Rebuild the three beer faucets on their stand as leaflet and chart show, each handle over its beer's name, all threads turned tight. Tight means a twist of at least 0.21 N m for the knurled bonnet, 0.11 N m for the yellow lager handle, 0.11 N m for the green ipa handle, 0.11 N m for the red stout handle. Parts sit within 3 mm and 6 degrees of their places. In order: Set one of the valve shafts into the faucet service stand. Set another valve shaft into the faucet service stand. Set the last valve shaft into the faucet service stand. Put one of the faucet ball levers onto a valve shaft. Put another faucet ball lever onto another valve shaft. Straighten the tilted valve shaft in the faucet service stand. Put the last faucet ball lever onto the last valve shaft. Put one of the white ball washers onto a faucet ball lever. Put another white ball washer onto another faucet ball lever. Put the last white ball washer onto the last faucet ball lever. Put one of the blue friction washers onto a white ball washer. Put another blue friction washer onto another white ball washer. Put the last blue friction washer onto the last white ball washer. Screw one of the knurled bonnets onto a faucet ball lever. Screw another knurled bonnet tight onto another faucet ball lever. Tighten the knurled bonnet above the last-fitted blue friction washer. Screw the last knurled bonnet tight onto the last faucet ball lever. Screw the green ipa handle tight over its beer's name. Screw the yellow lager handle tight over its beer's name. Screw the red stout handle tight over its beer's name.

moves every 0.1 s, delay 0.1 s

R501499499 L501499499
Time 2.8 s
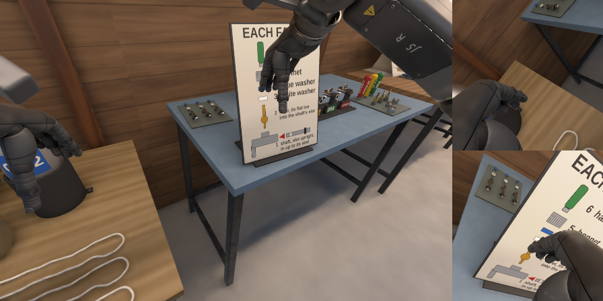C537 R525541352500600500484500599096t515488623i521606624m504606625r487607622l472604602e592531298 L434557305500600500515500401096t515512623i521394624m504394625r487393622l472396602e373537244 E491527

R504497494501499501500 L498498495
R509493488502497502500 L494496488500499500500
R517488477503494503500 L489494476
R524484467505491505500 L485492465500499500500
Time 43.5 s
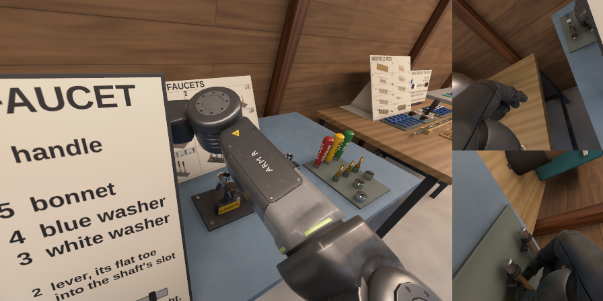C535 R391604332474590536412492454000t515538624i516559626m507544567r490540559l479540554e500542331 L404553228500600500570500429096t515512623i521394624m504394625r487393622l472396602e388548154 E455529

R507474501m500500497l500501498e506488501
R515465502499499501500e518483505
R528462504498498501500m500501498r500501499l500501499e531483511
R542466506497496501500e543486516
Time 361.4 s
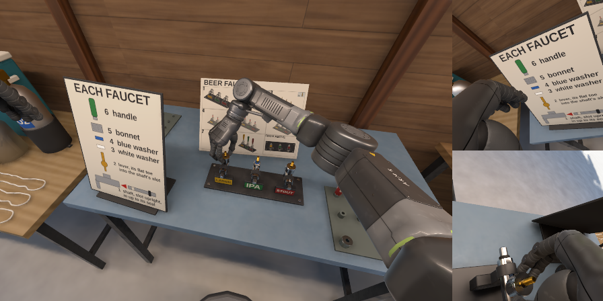C546 R498624363501600500419501442024t515526624i524566626m506564625r490540566l478540559e565576321 L419551303501600500517500401096t515512623i521394624m504394625r487393622l472396602e369552254 E491545

R501499501501557501500t505536484i497479492m499481491
R500498501501553501500i497479492m499481491r500500497l501501497e537497488
R500498501501550501500t509533486i496480493r500500497e526498490
R500498502501549501500t511529488i496484494m500483493r500500497l500500498e514512490
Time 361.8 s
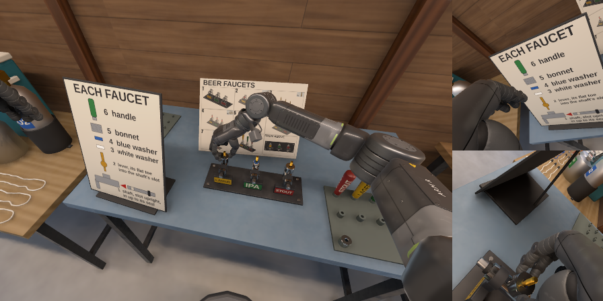C546 R498624363502600500401502514018t509530623i526563625m505564624r490540563l479540557e583577316 L419550303500600500517500401096t515512623i521394624m504394625r487393622l472396602e368552254 E491545

R501498502501550501500t513524492i496488496m500487495r500500497l500500498e502525490
R502498503501552501500t515518495i496492498m501490497r500500497l500500498
R502498502501555500500t516512497i496494498m501494498r500501497l500501498
R500498499501558500500t513505499i497494498m501499499r500501497l500501498
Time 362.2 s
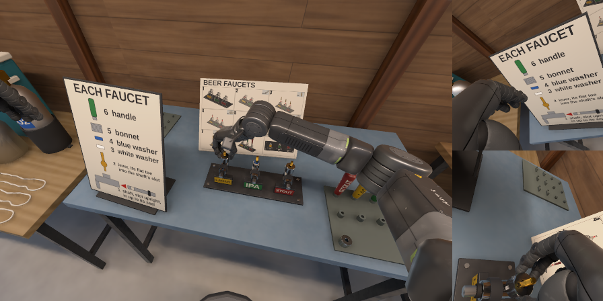C546 R498624363501600499431501572016t507531623i525563625m505560624r490540560l479540554e586584312 L419551303500600500517500401096t515512623i521394624m504394625r487393622l472396602e368552253 E491545

R496498497501560500500t509502500i499495498m500506502l500501498
R494497496501552500500t508499501i500497500m500505502r500501499
R493497496501532500500t506501501i500497500m500500501r500501501l501500500
Rl501499501
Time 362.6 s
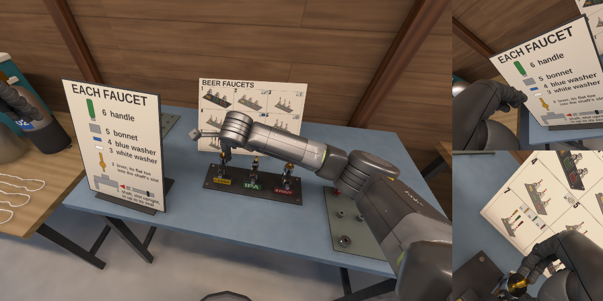C546 R499624364500600499501501600014t507532622i523561625m506562624r490541557l478542552e573589314 L419550303500600500517500401096t515512623i521394624m504394625r487393622l472396602e367552253 E491545

Rt507502500i500498500m500499500l500499502
Rt508502500r500500502l500499502
Rt507501500i500499499
R495499498500496500500t503501500i500499499r500500501l501500500
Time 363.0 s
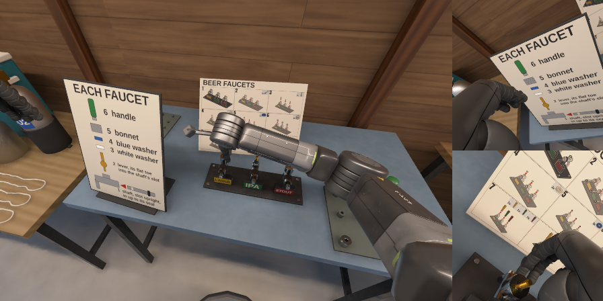C546 R499624364500600500511500599017t507529623i524561626m506560624r490542559l478540553e571590315 L419550303500600500517500401096t515512623i521394624m504394625r487393622l472396602e368552254 E491545

R494498498500491500500t500501500i500501500r500500499l500501499
R495498498500477500500t501500500i500501500m500501500
R497499498500461500500t502499500i500502500m500502500l500500499
R499499498500450501500t503498500i500503500m500503500r500500499e535488494
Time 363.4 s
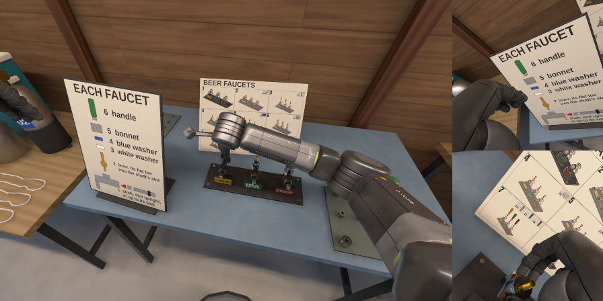C546 R498624363501600499498501600019t504527623i524563625m506561624r490542559l478541553e573589314 L419551303500600500517500401096t515512623i521394624m504394625r487393622l472396602e368552254 E491545

R501499499500449501500t503497500i500505500m500505500
R502498500500464501500t507497501i500505500m500507500r500499503l500500502
Rt508498501r500498503
R500499499500496501500t506500501m500503501r500499506l501499505
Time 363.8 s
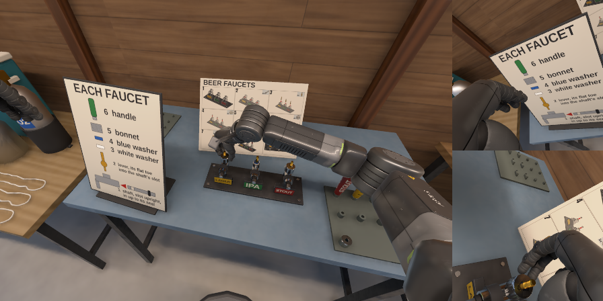C546 R498624363501600500440501580028t508524623i524568625m506567624r490541559l478541553e584585313 L419550303500600500517500401096t515512623i521394624m504394625r487393622l472396602e368552254 E491545

Rt504503501i500498500m500500501r500500506l501498505
Rt502506500i500495500m500496500
Rt501501500m500495500
R501499499i500495500m500495500l500500501
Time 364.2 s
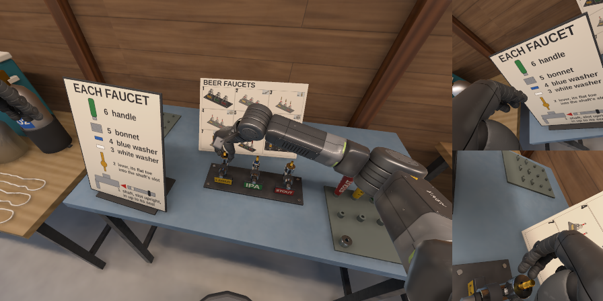C546 R498624363500600500437500578029t514524625i524567625m506568625r491540566l479539559e585585312 L419550303500600500517500401096t515512623i521394624m504394625r487393622l472396602e368552254 E491545

Ri500495500m500495500
Ri500499500m500495500
Rm500495500
Rm500495500
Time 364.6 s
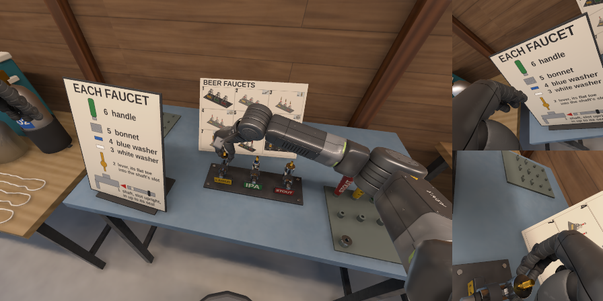C546 R498624363500600500437500578024t514523625i524563626m506561625r490540566l479539560e585585312 L419550303500600500517500401096t515512623i521394624m504394625r487393622l472396602e368552253 E491545

Rt502515497i499492498m500495498r500500499l500500499
Rt504532490i498484495m499487493r500500497l500500498
R501499498500501500500t506544480i496477491m499480488l501500497
R501499499500507500500t506544479i496477490m499480488r500500497
R500499499500515500500t506544478i496474489m501481490r500500497l501501497
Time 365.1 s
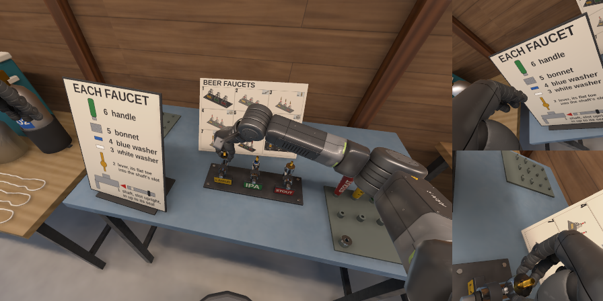C546 R498624363500600500438500579017t514527624i523563626m503556624r491540564l479539557e585585312 L419550303500600500517500401096t515512623i521394624m504394625r487393622l472396602e368552253 E491545

R500499500500521500500m502483491
R499499499500523500500r499500497l500500498
R499499499500523500500r499500497l500500498
R498499498500523500500
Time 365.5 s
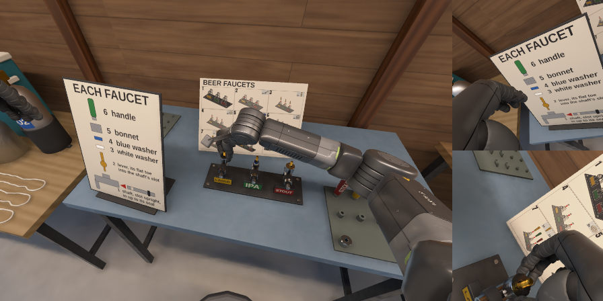C546 R498624364500600500462500592017t512527624i523562626m507557624r490540560l479539554e582586313 L419550303500600500517500401096t515512623i521394624m504394625r487393622l472396602e368552254 E491545

R498499497499523500500t510544478r500501497l500501498
R498499497499523500500e481501505
R499499498499523500500t514543478i497477489m497480489
R499499498500523500500t517543478r500501499l500501499
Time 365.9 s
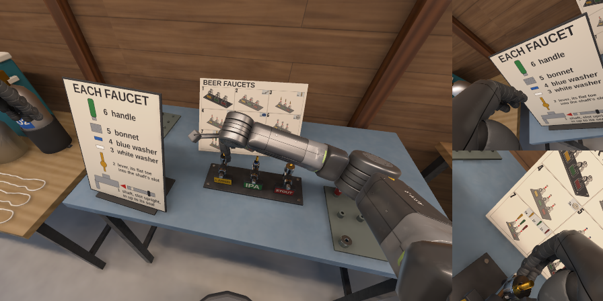C546 R498624363500600500492500600015t506529623i523559625m508558625r490541557l479540552e576589314 L419551303500600500517500401096t515512623i521394624m504394625r487393622l472396602e368552253 E491545

R498498498500516500500
Rt518541479i491478489m501489493r500501499l500501499
Ri489476488m501491495r500501499
Rt518538480i491474487r500502499
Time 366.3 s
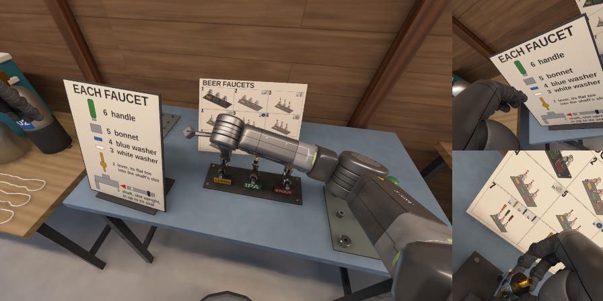C546 R499625364501600500511500599007t508533622i525560625m507550622r490542556l478542551e571590315 L419551303500600500517500401096t515512623i521394624m504394625r487393622l472396602e367552254 E491545

Rt513535481i496474489m498487493
Rt510527485m499484491
R490498495500497501500t510521489i497481492m500486493r499500501l500500501
R491498493500493501500t507504499i500495497m500497497r499500503l500500503
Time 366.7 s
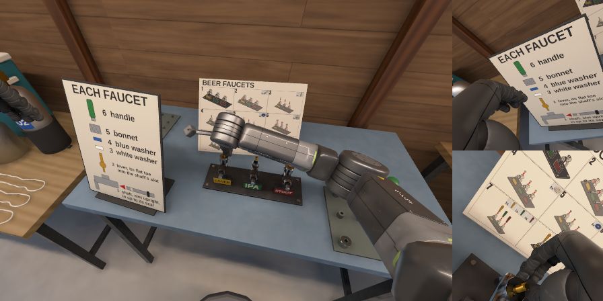C546 R500625364501600500511500599000t510549618i522553624m505553624r490543556l478542551e571589314 L419551303500600500517500401096t515512623i521394624m504394625r487393622l472396602e367552253 E491545

R491498492499481501500t505483505i500511500m501511500r500498504l501498506
R490498492499464501500t504475507i499515501m501515501r500498505l501498506
R491498493499452501500t505471507i500516501l500499503
R493500492499447500500t508468508i499508501l500500502e530488495
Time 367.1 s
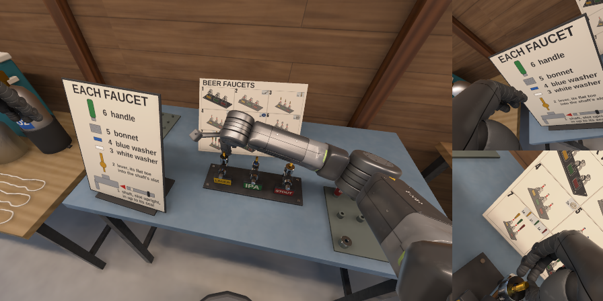C546 R499624364501600500480500598005t507546618i524565625m506566625r490541561l479540557e576588313 L419551303500600500517500401096t515512623i521394624m504394625r487393622l472396602e367552252 E491545

R494502492499457501500t509490506i499496500m500496500r500499505l501499502e521489497
R496503493500476501500t510498504i500496500m500495500l501499502e510495498
Rt502505500i500495500m500495500
Ri500496500m500495500
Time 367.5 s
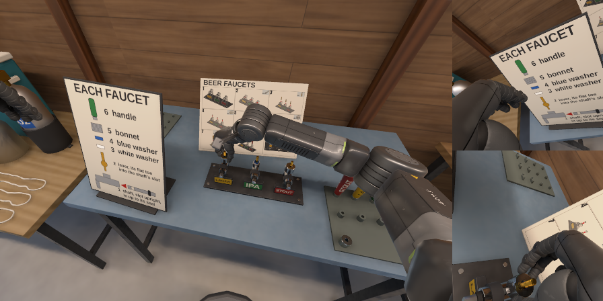C546 R498624363501600500437501578024t514526626i524566625m506565625r490540566l479539559e585584313 L419550303500600500517500401096t515512623i521394624m504394625r487393622l472396602e368552254 E491545

Ri500495500m501500500
Rt502516496i499497499m500497498r500500499
Rt504534488i498490496m499490495r500500497l500501498
Rt506547478i497483493m499482491l501500497
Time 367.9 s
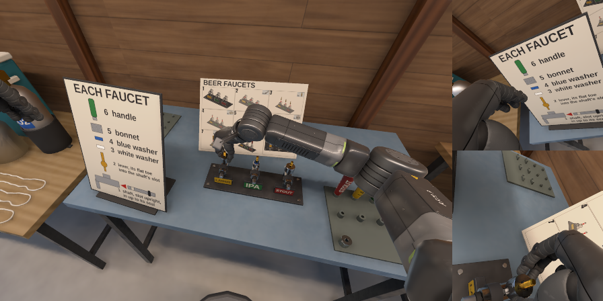C546 R498624363500600500437500578022t514526625i524564625m506563625r490540566l479539559e585584312 L419551303500600500517500401096t515512623i521394624m504394625r487393622l472396602e368552253 E491545

R500498500500504500500t507549474i497480491m499481490r500500497l501500497
R500498501500513500500t507547475i497479491m499481490r500500497l501501498
R500498501500520500500r500500497l501500498
R500498502501523500500m501483491r500500497l500500498
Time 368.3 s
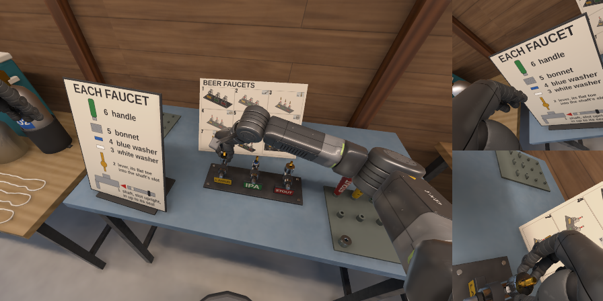C546 R498624363500600499446501584017t512530624i524564625m503560624r490540562l479540556e584585313 L419551303500600500517500401096t515512623i521394624m504394625r487393622l472396602e368552254 E491545

R500498502501523500500r500500497l500500498
R501498502501524500500
R501498503500524500500t515545476m502482491r500501497l500501498
R502498503500524500500
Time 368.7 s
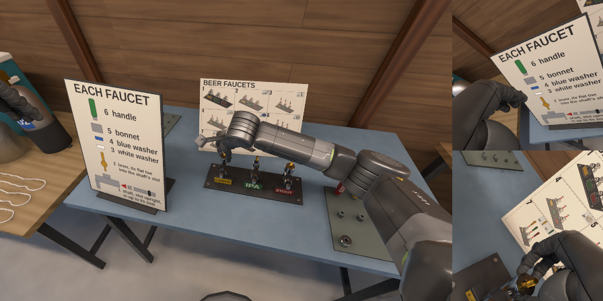C546 R498625363500600500474500597015t506531623i525562624m503561624r490540559l479540553e580587314 L419551303500600500517500401096t515512623i521394624m504394625r487393622l472396602e368552254 E491545

R502497502500524500500
R501497502501524500500t519544477i495480492r500501499l500501499
R501497502501520500500e483499505
Rt522543477i496479491m504486493r500502499
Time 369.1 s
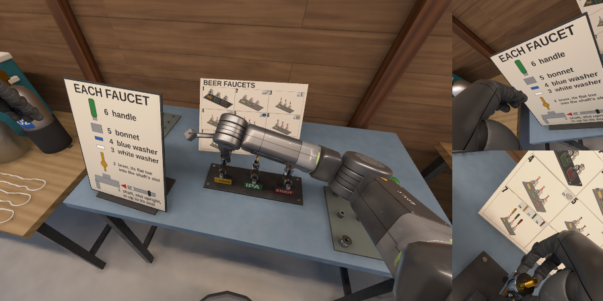C546 R499625363500600499505501600010t504534622i523563624m502555622r490541557l478541551e573590314 L419551303500600500517500401096t515512623i521394624m504394625r487393622l472396602e368552254 E491545

R498496502500504500500i498476489m503491495
Rt521539478m502494497
R494496502i494475489m500496498
Rt515530486i489478491m500493497
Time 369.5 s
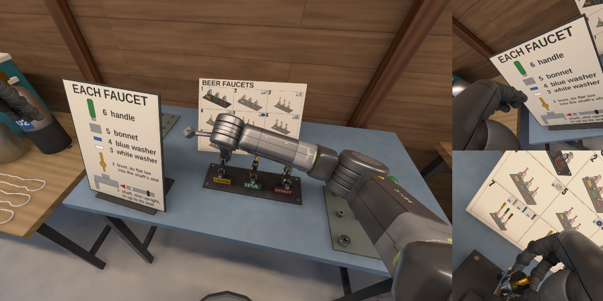C546 R499625363501600499512501599001t507539621i532560624m505550619r490543556l478542551e570589315 L419550303500600500517500401096t515512623i521394624m504394625r487393622l472396602e367552254 E491545

R492496500501495501500t506510498i494493498m500497499
R493496500501489501500t502498500i501502500m500500499
R493496499500473501500t503499500i502503500m500502500
R493497499500458500500t503499500i501503500m500503500
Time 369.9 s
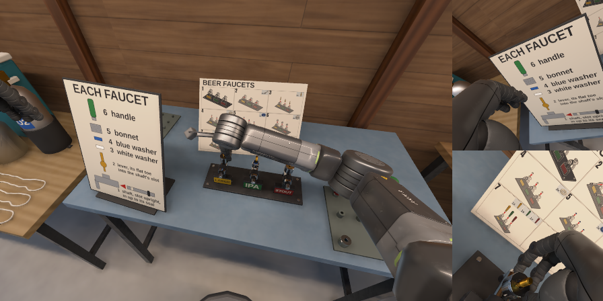C546 R499625363500600500502500600005t504536622i529562625m505549619r490543556l478541551e572589315 L419550303500600500517500401096t515512623i521394624m504394625r487393622l472396602e367552254 E491545

R493496499500449501500t503499500i501502500m500504501
R494496498500450501500t510498502i496501500m501508506r500497510l501498508
R494496498501467502500t509498502i493500501m501507507
R494497498501484501500
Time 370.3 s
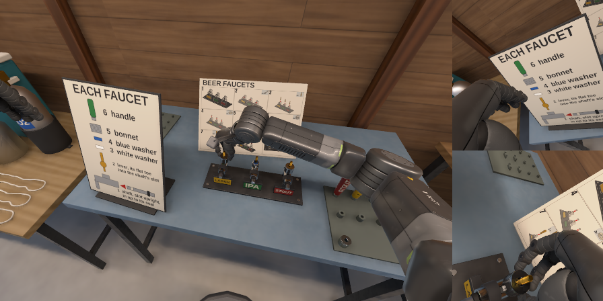C546 R499625364501600499443501582013t510531624i528566625m505552621r490540562l479540556e583586312 L419550303500600500517500401096t515512623i521394624m504394625r487393622l472396602e367552253 E491545

R495498497t504503500i497499500m501504502
Rt506521494i499492497m500495497r500501499
Rt508537485i498484494m499487492r500500497l500500497
R497498497500501501500t510547475i497479491m499481488
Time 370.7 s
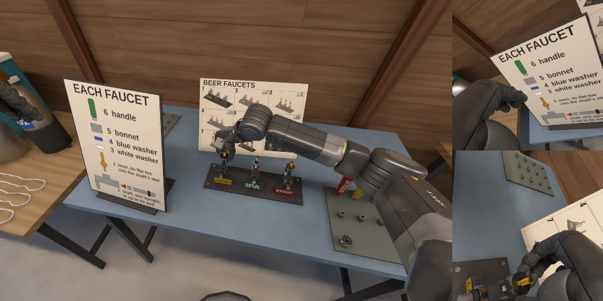C546 R499624364501600500437501578015t511530624i524564625m506556624r490540565l479539559e585585312 L419551303500600500517500401096t515512623i521394624m504394625r487393622l472396602e368552253 E491545

R496498497500508501500i497479492m500483490r500500497e496499502
R495497497500517501500t512542477i497477491m500487493r500500497l501501498
R495497496500521500500t515534481i496476490m500489494r500500497l501501498
R495497496500522500500t514535480i496479492m500489494r500500497l500501498
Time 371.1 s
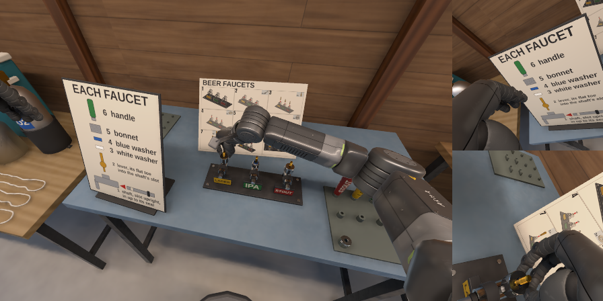C546 R499625364500600500450500587000t506543620i524562624m506549621r490540561l479540555e584585312 L419551303500600500517500401096t515512623i521394624m504394625r487393622l472396602e367552253 E491545

R495498495500522500500i498480492m498487493r500500497l500500498
R494498494500523501500i500482493m499485492r500501497l500500498
R494498494500523501500t514533480i497482492m499483490l500501498
R494498494500522500500t514533480i496482492m498481489
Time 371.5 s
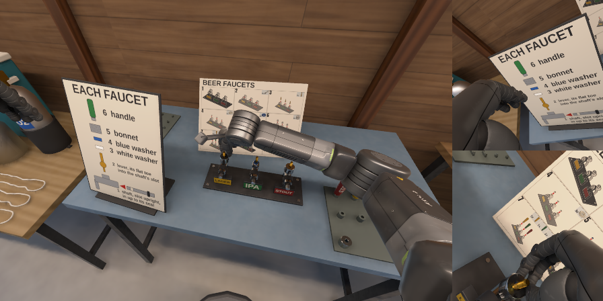C546 R499624364500600500479500598000t506546620i523558624m506553624r491540558l479541553e579587313 L419551303500600500517500401096t515512623i521394624m504394625r487393622l472396602e367552253 E491545

R494498494500522500500t515532481r499501499l500501499
R494498494500521500500e479502505
R496499494499514500500t513526484i501483493m498476486r499502499
hold
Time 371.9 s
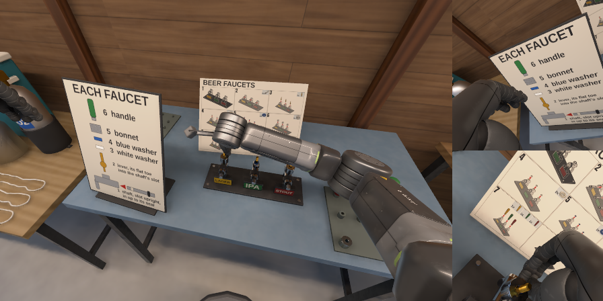C546 R499624364500600500509500600000t506553617i520556623m506557626r490541556l478542551e572589314 L419551303500600500517500401096t515512623i521394624m504394625r487393622l472396602e368552253 E491545

R495498494
Rt513526484m497474485
R494499494500499500500
hold
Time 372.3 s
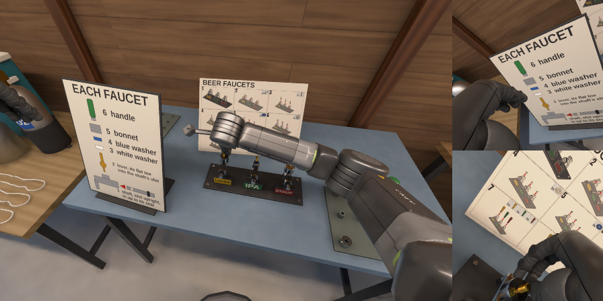C546 R499624364500600500512500599000t508553618i526554624m507557627r490543556l478542551e571589314 L419550303500600500517500401096t515512623i521394624m504394625r487393622l472396602e367552253 E491545

Rt512526483
Rt511522486i494487494m497477486r500500501
R494499494t509502498i496497498m498491493r500499502l501498502
Rt506477505i498511501m500509498r500498505l501498506
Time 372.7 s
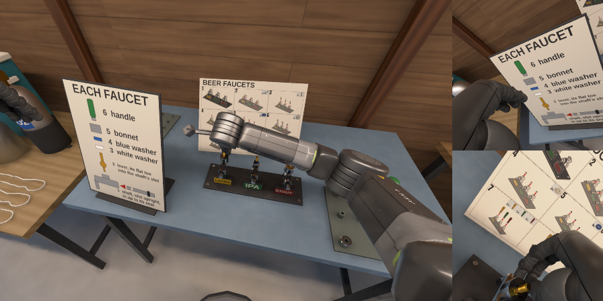C546 R499624364500600500512500599000t507553618i525555624m507558627r490542557l478542551e571589314 L419550303500600500517500401096t515512623i521394624m504394625r487393622l472396602e367552253 E491545

Rt506468507i501516502m500514499r500498508l501498507
Rt506463508i500517502l500499505
Rt508460507i500508500r500500504
Rt509456507i499502500r500500502l500500501
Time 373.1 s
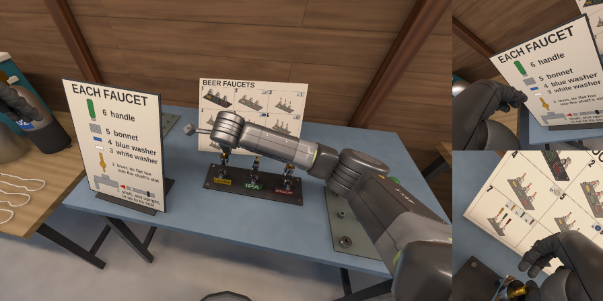C546 R499624365500600500512500599010t507547617i524572626m507571625r490540564l479539559e571588314 L419551303500600500517500401096t515512623i521394624m504394625r487393622l472396602e367552252 E491545

Rt512454506
Rt514451505
Rt516452504
Rt516476499
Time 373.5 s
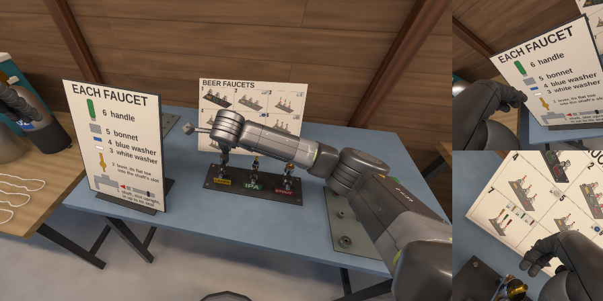C546 R498623363500600499510501600050t516507624i523572626m507572626r490540566l479539559e571588315 L419550303500600500517500401096t515512623i521394624m504394625r487393622l472396602e367552253 E491545

Rt499514501
Rt494524502
Rt493521501
Rt496511500
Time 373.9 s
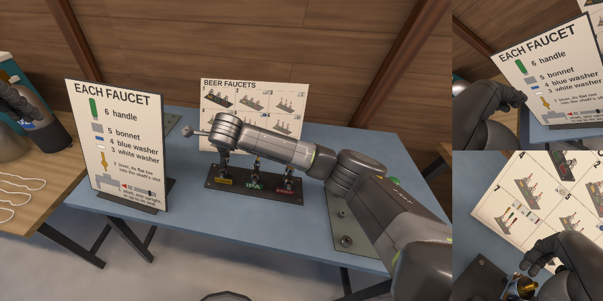C546 R498624363500600500511500599043t518514625i523572626m507572626r490540566l479539559e571589315 L419551303501600500517500401096t515512623i521394624m504394625r487393622l472396602e368552253 E491545

hold
hold
hold
R501499499
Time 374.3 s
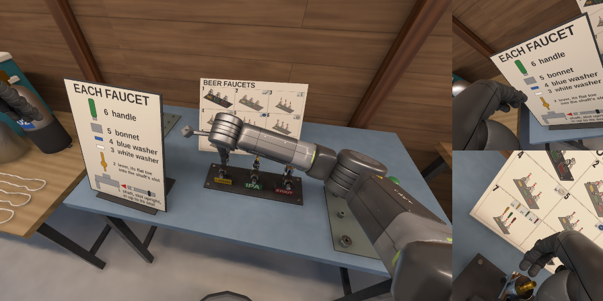C546 R498624363500600500511500599036t515521625i523572626m507572626r490540566l479539559e571589315 L419551303500600500517500401096t515512623i521394624m504394625r487393622l472396602e368552254 E491545

hold
hold
hold
R502499498500496500500t500503500i500497500m500497500
R502499498500490500500t500509498i500495499m500495499r500500499
